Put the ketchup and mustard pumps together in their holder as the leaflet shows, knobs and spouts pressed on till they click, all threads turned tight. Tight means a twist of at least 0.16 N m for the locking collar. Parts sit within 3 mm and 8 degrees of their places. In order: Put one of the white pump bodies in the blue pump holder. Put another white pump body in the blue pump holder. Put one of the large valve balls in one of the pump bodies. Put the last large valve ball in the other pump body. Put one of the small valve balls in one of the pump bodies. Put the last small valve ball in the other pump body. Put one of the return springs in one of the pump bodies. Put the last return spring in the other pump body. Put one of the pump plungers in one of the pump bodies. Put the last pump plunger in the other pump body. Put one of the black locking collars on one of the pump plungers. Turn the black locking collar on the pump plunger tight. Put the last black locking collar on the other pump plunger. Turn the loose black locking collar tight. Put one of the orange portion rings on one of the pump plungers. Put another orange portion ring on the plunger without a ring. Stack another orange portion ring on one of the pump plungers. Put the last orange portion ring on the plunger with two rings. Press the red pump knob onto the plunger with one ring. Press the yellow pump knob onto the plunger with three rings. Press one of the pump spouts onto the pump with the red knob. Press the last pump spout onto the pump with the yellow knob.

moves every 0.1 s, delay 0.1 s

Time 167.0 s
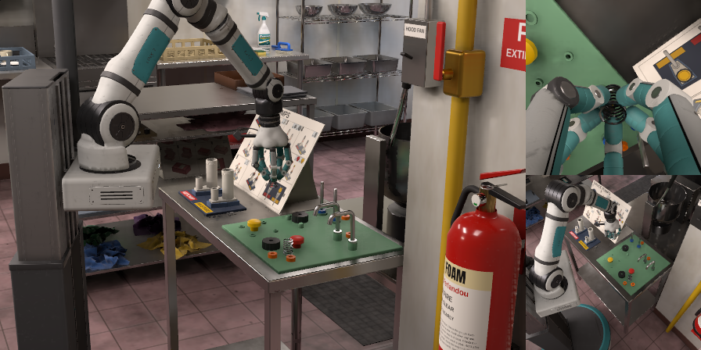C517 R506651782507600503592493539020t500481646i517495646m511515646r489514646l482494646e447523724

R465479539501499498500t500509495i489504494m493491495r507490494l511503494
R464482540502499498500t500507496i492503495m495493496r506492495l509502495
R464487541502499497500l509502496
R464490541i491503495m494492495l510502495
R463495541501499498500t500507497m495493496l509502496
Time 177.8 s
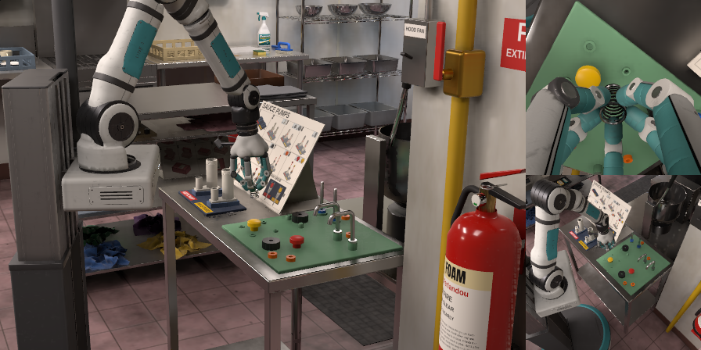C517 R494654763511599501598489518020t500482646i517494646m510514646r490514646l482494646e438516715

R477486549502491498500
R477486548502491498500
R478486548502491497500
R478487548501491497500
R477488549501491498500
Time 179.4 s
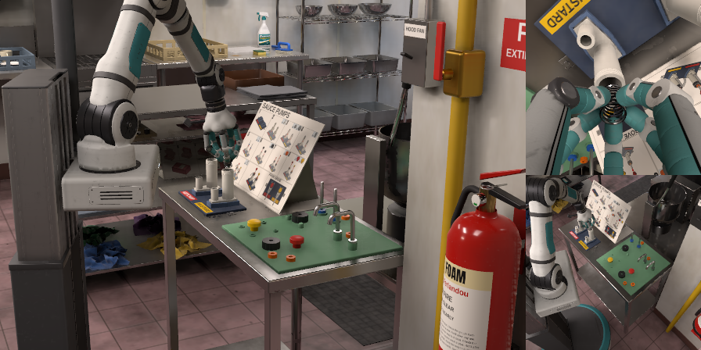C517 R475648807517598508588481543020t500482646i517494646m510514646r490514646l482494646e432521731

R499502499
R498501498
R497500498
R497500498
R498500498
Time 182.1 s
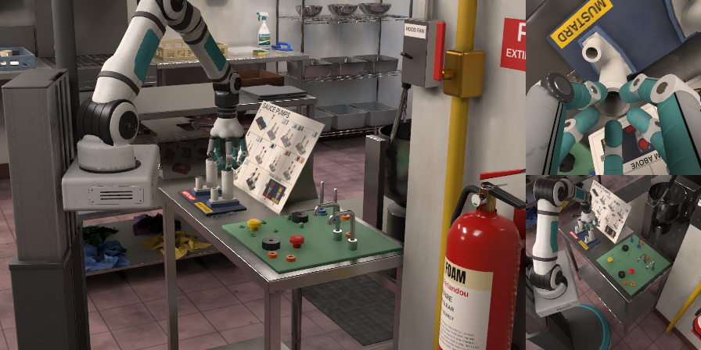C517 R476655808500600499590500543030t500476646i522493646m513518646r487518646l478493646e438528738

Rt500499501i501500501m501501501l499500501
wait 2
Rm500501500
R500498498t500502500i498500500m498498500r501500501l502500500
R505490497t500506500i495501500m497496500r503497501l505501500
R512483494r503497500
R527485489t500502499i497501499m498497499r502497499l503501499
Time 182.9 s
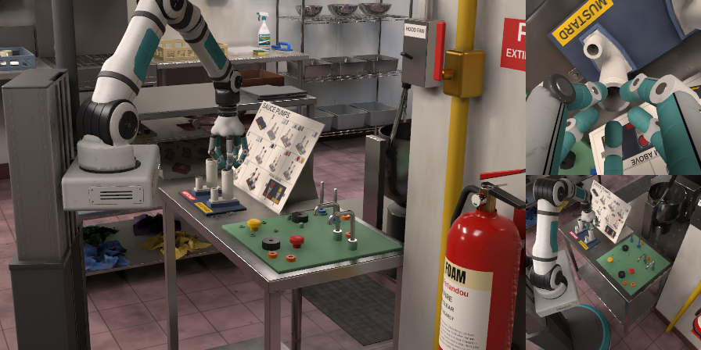C517 R478651807500600499590500544026t500480647i520493647m512517647r487518647l480493647e438526736

R541491484t500506497i492503496m495493496r505493496l509503496
R548496478t500501500i499500500m499499500r501499500l501500500
R547499474t500500501i500500501l500500501
R544499470
R542499467r499501501
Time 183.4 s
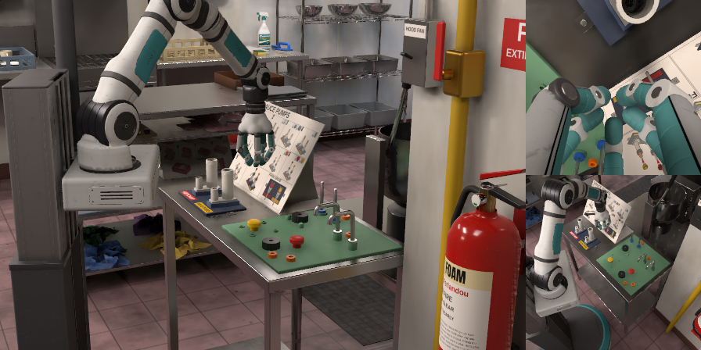C517 R502649795499600500590501544021t500482647i518494646m511514647r489515646l483494647e448528731

R543498468l499500500
R544499471
R547499478
R550499486
R552499495
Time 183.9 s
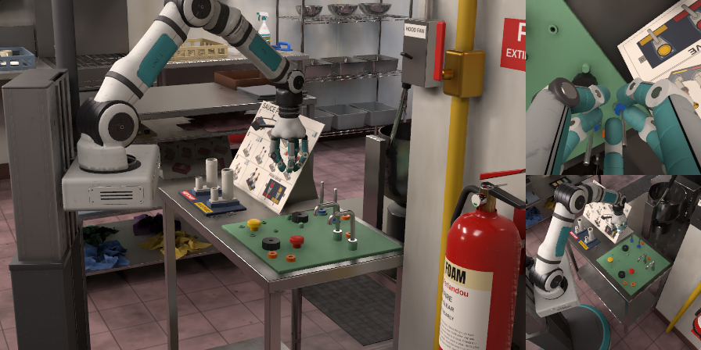C517 R527649782499600500590501544021t500481647i518494647m511515647r489516647l482494647e460533727

R550500500
R541502501501500499500
R530502501
R515501500
hold
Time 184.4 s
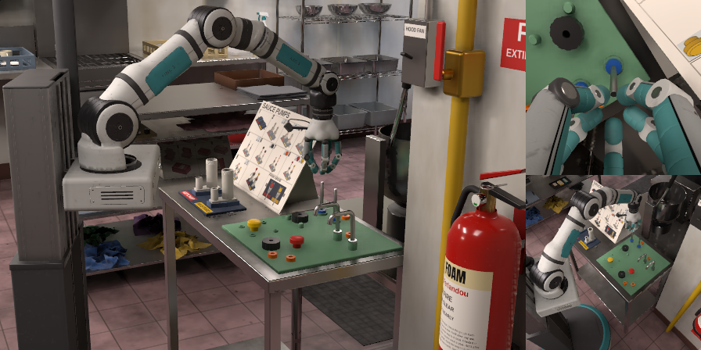C517 R546650783500600500590500543021t500481647i518494647m511515647r489516647l482494647e471544729

hold
R499498499
R499500499
R499508499
R499516499
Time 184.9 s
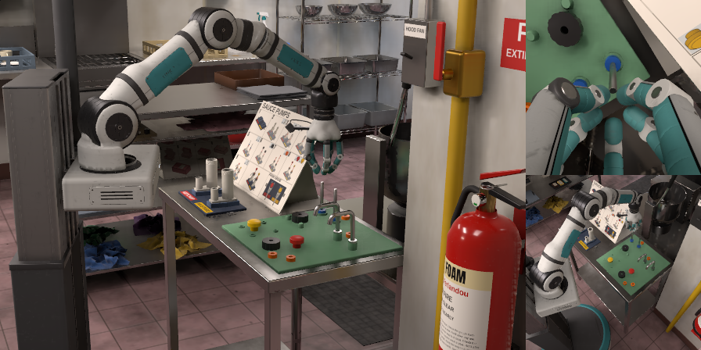C517 R546652783500600500590500544021t500481647i518494647m511515647r489516647l482494647e471545729

R499521499
R499521499t500502500i498501500m499498500r501498500l502500500
R498517499t500505500i495502500m497496500r503496500l505501500
R499511499t500505500r503495500
R499505499t500506500i495502500m496495500r503495500l505502500
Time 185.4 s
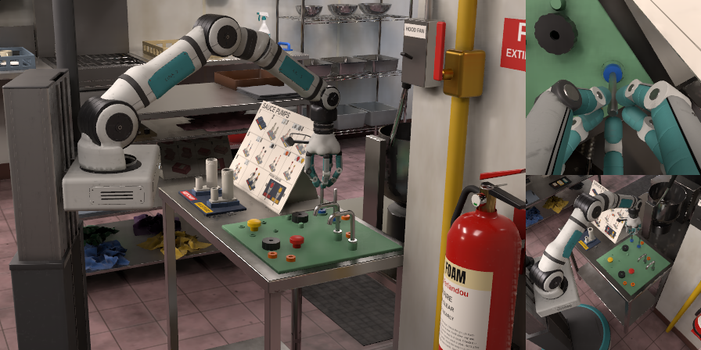C517 R546662783500600500590500544014t500485647i515495647m509512647r491513647l485495647e473549731

Rt500506500i495502500m496495500r503495500l505502500
Rt500506500i495501500m496495500r504495500l505502500
Ri494502499m496494500r504495499l506502499
R499497499t500501499i492502501m499498499r501499499l502501499
R498488499i492502501m499499498
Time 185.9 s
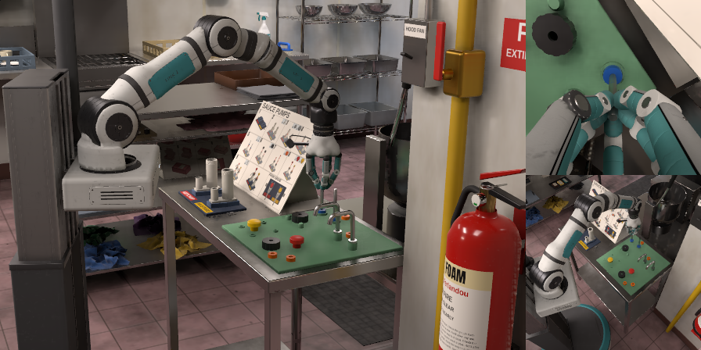C517 R546662783500600500590500544007t500489648i511497649m507509649r493510648l489496648e473549731

R496475501t500515491i482506487m487483486r512483487l518506488
R491461504t500527482i468511469m478470472r522471473l533511473
R485453507t500533474i460514452m474463457r527463458l542513458
R480450510t500532475i461513457l541513460
R476453511m474465458r525464459
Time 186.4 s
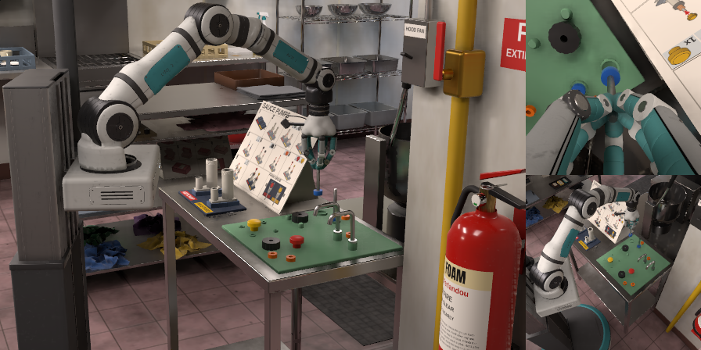C517 R541643786501600500590499544003t500491647i508498647m505507647r494509647l490496647e466539729

R469461513i462513459
R461469514
R454479514
R450488514
R449495515
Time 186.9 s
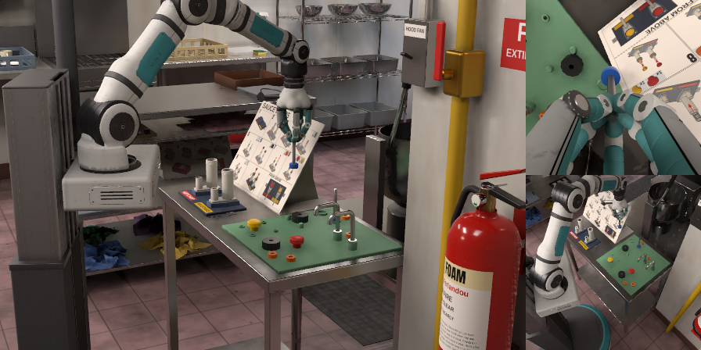C517 R520629794501600500590499543003t500491647i508498647m505507647r494509647l490496647e452527727

R449498516
R450499520
R452499524
R456499529r524464460l540515461
R458499532
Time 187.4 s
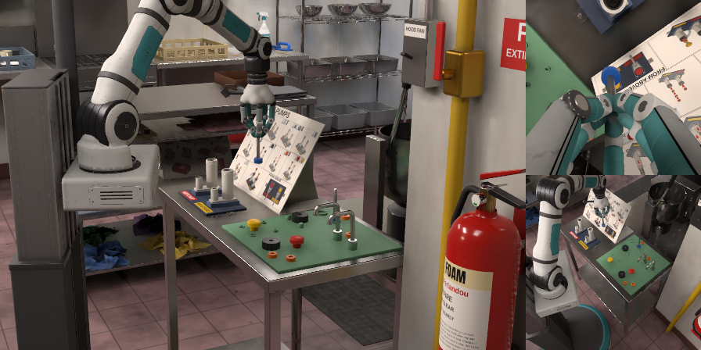C517 R494629806501600500590499543003t500491647i508498647m505507647r494509647l490497647e441523730

R461499535
R463499537
R464498538
R463498537
R461499535
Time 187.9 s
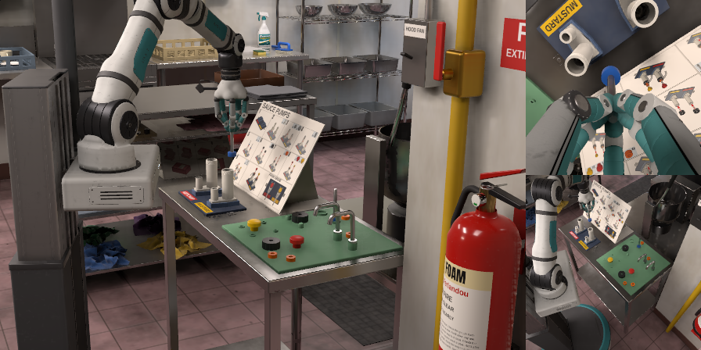C517 R474628827500600500590500543003t500491646i508498647m505507647r494509647l490497647e435528740

R460501530t499530476i461513458r523463459l540514460
R470508521
R482513511
R493511503
hold
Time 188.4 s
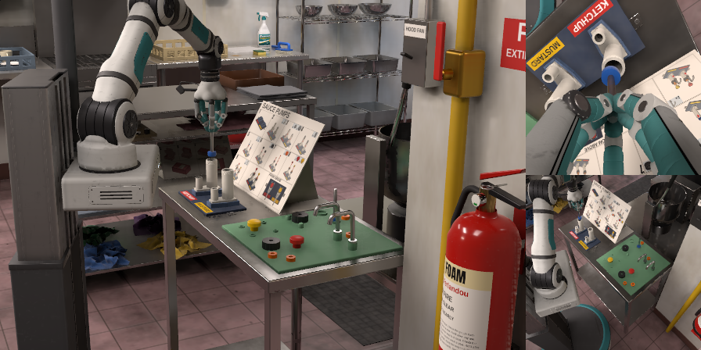C517 R461633837500600500590500544003t500491646i508498647m505507647r494508647l490497647e431532746

hold
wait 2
Rt499530477m474465458l539515461
R499499499501500500500
R499498499502500500500
R499500499503500500500
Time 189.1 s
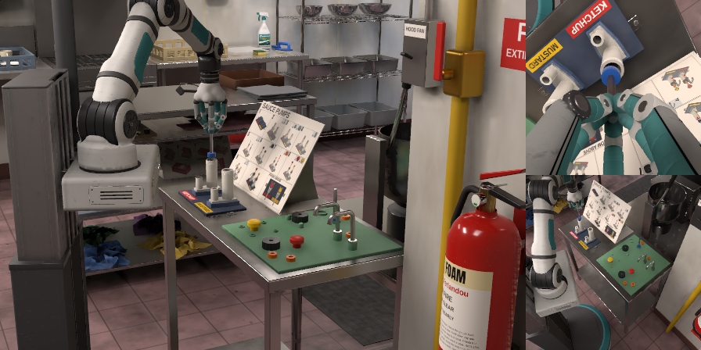C517 R461633837500600501590499543003t500491647i508498647m505507647r494508647l490497647e431532746

R500504499
R500507498
R500507499
R499510499
R499515499
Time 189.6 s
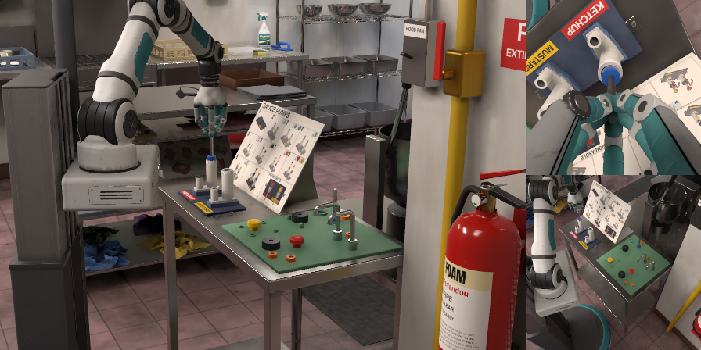C517 R461637837500600503590499543003t500491647i508498647m505507647r494508647l490497647e431532746

R499516498
R499513498
R500507499
R500502499
hold
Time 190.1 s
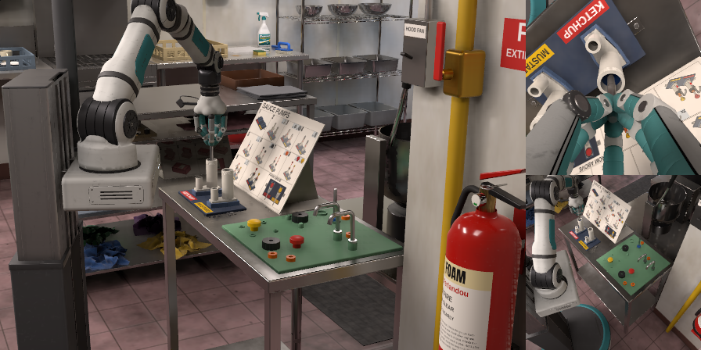C517 R461643837500600503590499543003t500491647i508498647m505507647r494508647l490497647e432534748

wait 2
R499500499t499516490i477508482m484480482r513478483l523509483
Rt500499500i499500500m500499500r500499500l501500500
R499500499i501500500m500501500r500501500l499500500
hold
Rt500500499i500500499m500500499r500500499l500500499
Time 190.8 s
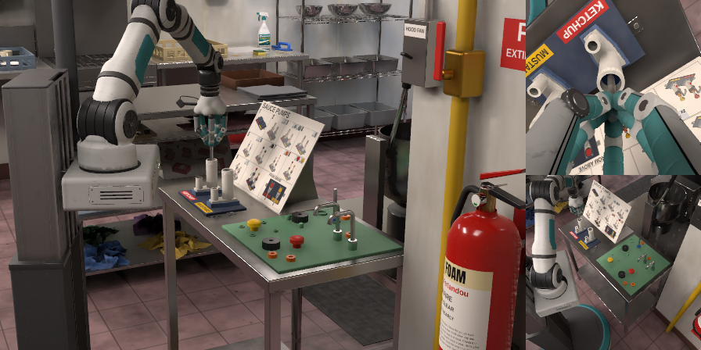C517 R461643837500600503590498543007t500489647i510497648m506509648r493511648l488496648e432534748

Ri500500499m500500499r500500499l500500499
Rt500496499i504499499m503503499r497503499l496499499
Rt500491500i509497499m506507499r495506499l492498499
Rt500490500i509497499m506508499r494507499l491497499
Rt500495500i506498500m504505500r497503500l496498500
